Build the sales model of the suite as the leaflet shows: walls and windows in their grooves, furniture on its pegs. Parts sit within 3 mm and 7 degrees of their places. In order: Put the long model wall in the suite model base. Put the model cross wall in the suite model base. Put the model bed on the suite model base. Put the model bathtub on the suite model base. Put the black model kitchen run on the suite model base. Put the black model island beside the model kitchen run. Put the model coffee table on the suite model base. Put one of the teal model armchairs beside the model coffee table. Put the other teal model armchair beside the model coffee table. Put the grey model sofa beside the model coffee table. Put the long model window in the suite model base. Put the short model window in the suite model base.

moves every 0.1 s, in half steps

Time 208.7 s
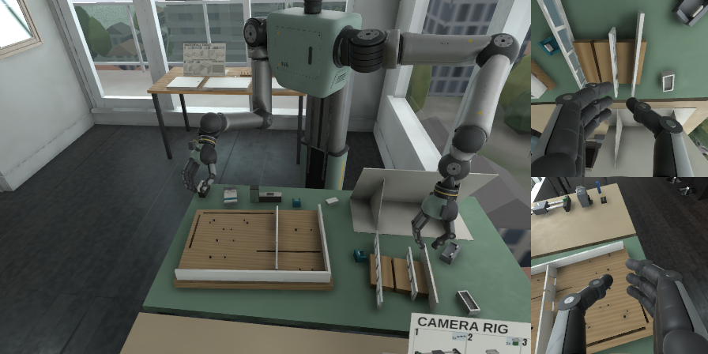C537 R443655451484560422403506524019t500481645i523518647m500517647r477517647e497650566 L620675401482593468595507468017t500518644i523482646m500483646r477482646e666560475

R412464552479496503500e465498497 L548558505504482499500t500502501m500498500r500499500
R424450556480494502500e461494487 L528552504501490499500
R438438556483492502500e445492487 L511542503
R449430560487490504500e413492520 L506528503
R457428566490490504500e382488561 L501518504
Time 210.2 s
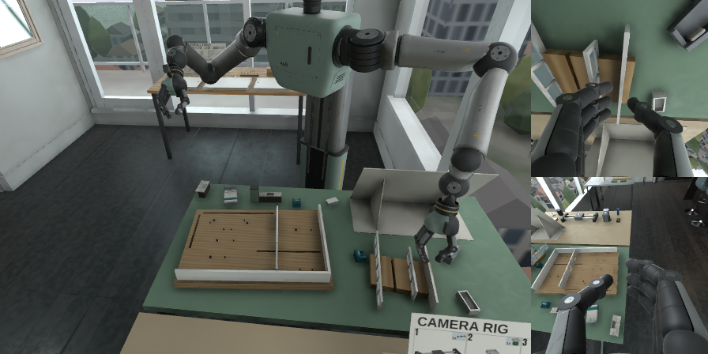C537 R420612504503552415400500496019t500481645i523518647m500518647r477517647e436616621 L625690402485594468596507474022t500520645i523482646m500481646r477481646e662564467

R504494513503498500500e493476519
hold
hold
hold
L497506497t500497500i500502500m500502500r500502500
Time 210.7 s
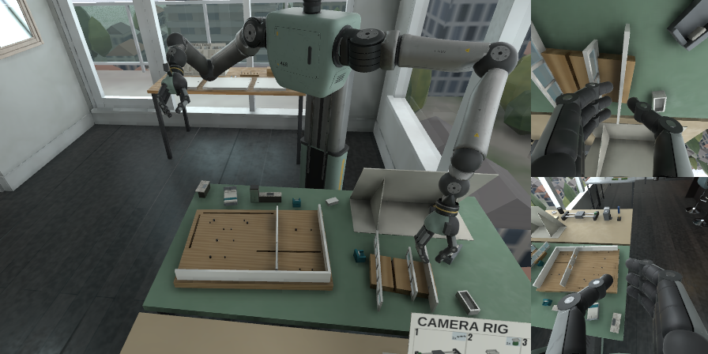C537 R421611505504553415400500495019t500481645i523518647m500518647r477517647e435613624 L625690401485594468596507475022t500520645i523482646m500481646r477481646e662564467

L495518491500502500500t500498499i500501500m500501500r500501500
L496530493500504500500t500490497i500505499m500505499r500505499
L500538497t500499500i500501500m500502500r500502500e478506461
R500498503 L501532501t500496499i500502500m500502500e478506463
L503520503t500490496i500506498m500506498r500505498e484504477
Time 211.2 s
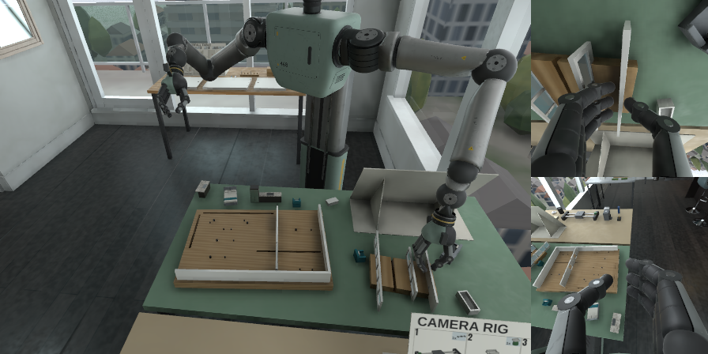C537 R421611505504553415400500495019t500481645i523518647m500518647r477517647e435613624 L624699400484594469596507473014t500515644i523485646m500484646r477484646e657566458

L501508501t500501500i500500501m500500501r500499500
Lt500504502m500499501r500499501
hold
Li500498500
L500498503
Lt500499500i500503500m500502500r500502500
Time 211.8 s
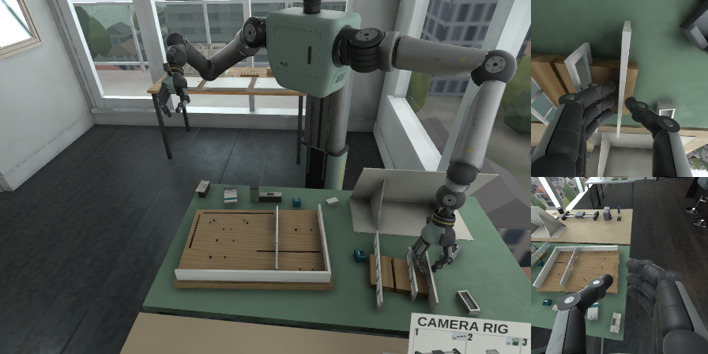C537 R421611505504553415400500495019t500481645i523518647m500518647r477517647e435613624 L624700400484594469596507473015t500517645i523484647m500484647r477483647e656567457

Lt500495500i500505500m500505500r500505500
Lr500505500
Lt500495500i500505500m500505500r500505500
Lt500495500i500505500m500506500r500505500
Lt500495500i500505500r500505500
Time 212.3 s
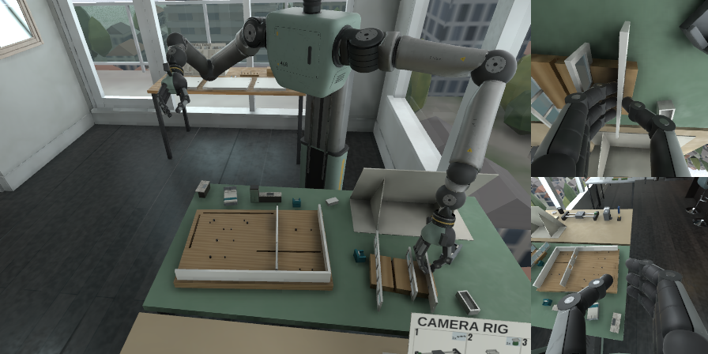C537 R421611505504553415400500495019t500481645i523518647m500518647r477517647e435613624 L624699400484594469596507473004t500512645i523491647m500491647r477490647e656567457

Lt500501500i500501500m500503500r500505500
Lt500498499i500502499m500502499r500501499
Lt500487494i500507497m500507497r500505497
Lt500476487i500512494m500512494r500510495
Lt500470482i500516492m500516492r500515493
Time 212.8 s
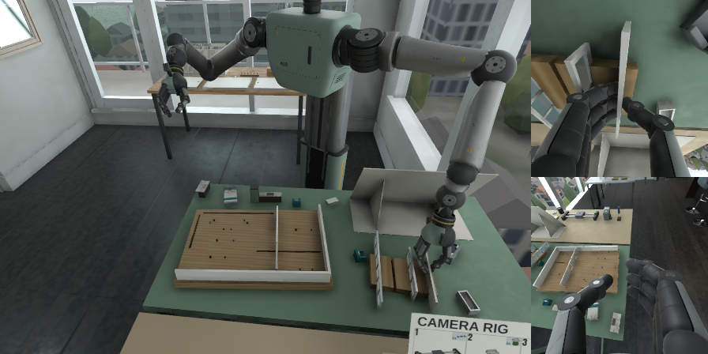C537 R421611505504553415400500495019t500481645i523518647m500518647r477517647e435613624 L624700400484594469596507473000t500510645i523492646m500492647r477492646e656567457

hold
Lt500473483m500516492
hold
hold
L500480503
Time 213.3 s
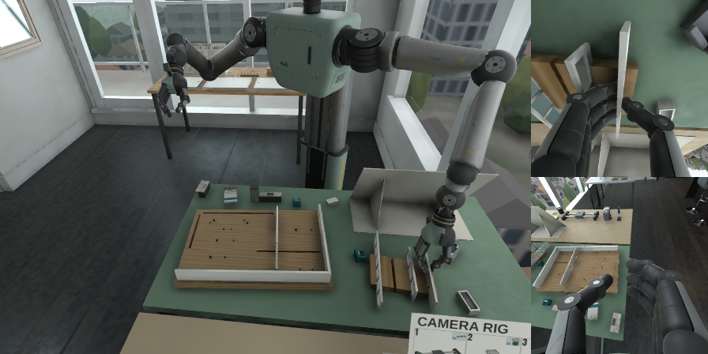C537 R421611505504553415400500495019t500481645i523518647m500518647r477517647e435613624 L624700400484594469596507473000t500510644i523492646m500492647r477492646e656567457

L500458503
L494436503501502501500
L484422506501504501500
L461420511503512500500
L437424514507520499500
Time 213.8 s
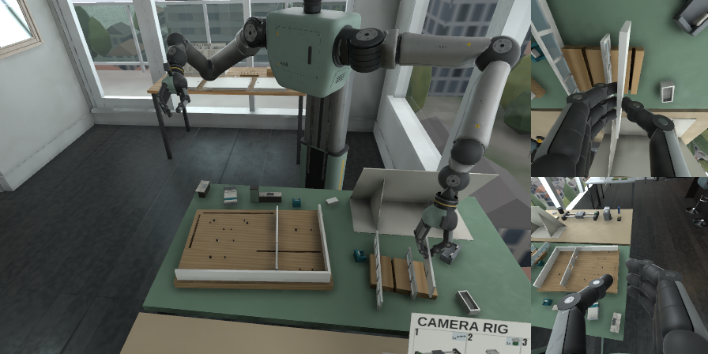C537 R421611505504553415400500495019t500481645i523518647m500518647r477517647e435613624 L620682401483594471595508468000t500510644i523492646m500492647r477492646e662560467

L420436516510526499500
L409446515511532501500
L406458518513534499500e482516468
L403464520511534498500
L401470522510534496500
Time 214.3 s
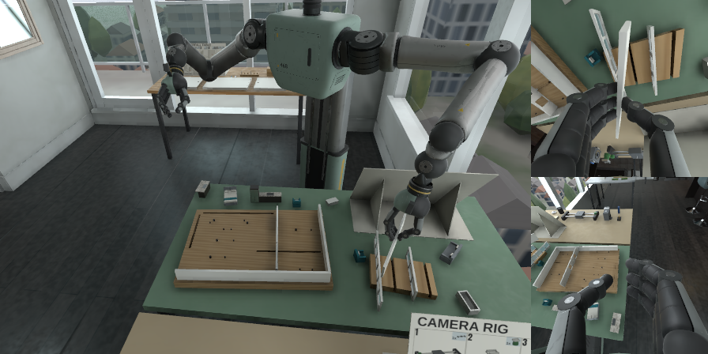C537 R421611505504553415400500495019t500481645i523518647m500518647r477517647e434614624 L596669406478597486582510443000t500510644i523492646m500492647r477492646e659562462

L400474523510534496500
L397478523511534498500
L398482522510534496500
L401486522509536495500e430524428
L401488522509536495500e420522427
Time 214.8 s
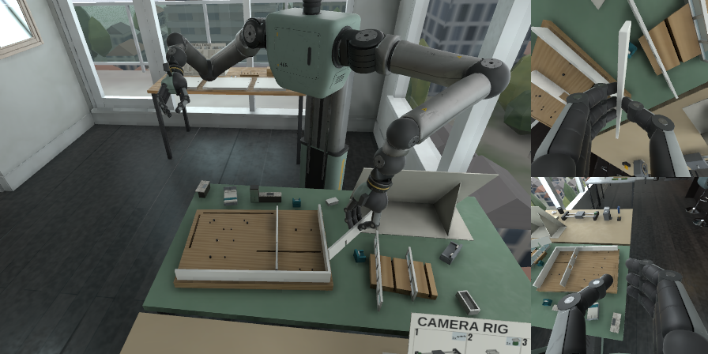C537 R421611505504553415400500495019t500481645i523518647m500518647r477517647e435613624 L566663413481598503556513418000t500510644i523492646m500492647r477492646e645568444

L401490522509534495500e409522429
L403494523509534492500e400524434
L403496523507534493500e395520441
L400498523507534493500e383506444
L401504522506534492500e372494451
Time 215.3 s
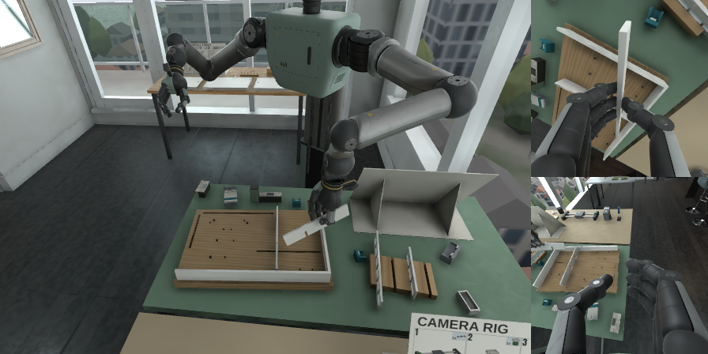C537 R421611505504553415400500495019t500481645i523518647m500518647r477517647e435613624 L539662420491598515528517406000t500510644i523492646m500492647r477492646e617573427

L401508522505536490500e361480459
L408514524503534492500e364470472
L415518520502530493500e368468482
L440526514502522496500e398480495
L466532510500514497500e432498502
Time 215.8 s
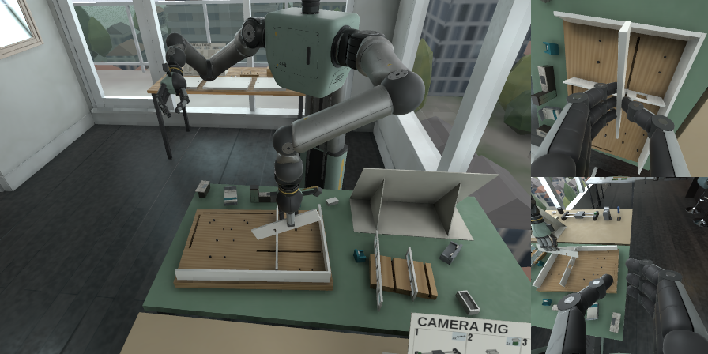C537 R420611505504553415400500495019t500481645i523518647m500518647r477517647e435613624 L518667424503598519504519402000t500510644i523492646m500492647r477492646e583566421

L488532505
L501528501
L504518499
L503514500
L501508501
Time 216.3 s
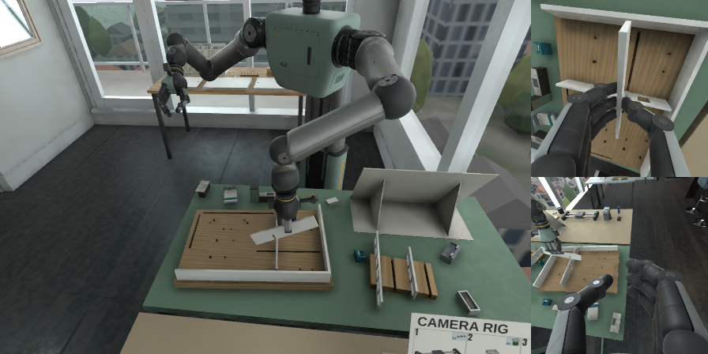C537 R421611505504553415400500495019t500481645i523518647m500518647r477517647e435613624 L516674425504598519502519402000t500510644i523492646m500492647r477492646e578569421

L501504501
L501502501
hold
hold
hold
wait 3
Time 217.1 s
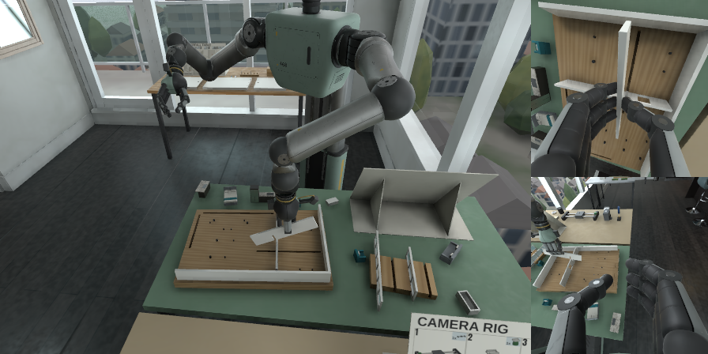C537 R420611505504553415400500495019t500481645i523518647m500518647r477517647e435613624 L516675425504598519502519402000t500510644i523492646m500492647r477492646e578570421

L506500500
hold
Lt500474485m500517492r500516493
hold
hold
L501504499507502502500
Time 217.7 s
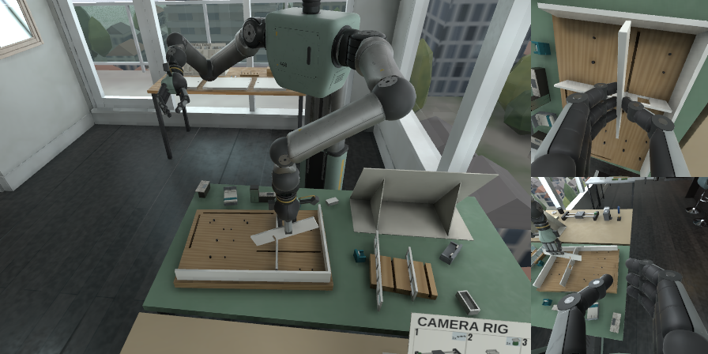C537 R420611505504553415400500495019t500481645i523518647m500518647r477517647e435613624 L516675425504598519502519402000t500510644i523492646m500492647r477492646e579570421

L500510497513502502500
L503510497
L506504500
L510500502500500500500
L510498502
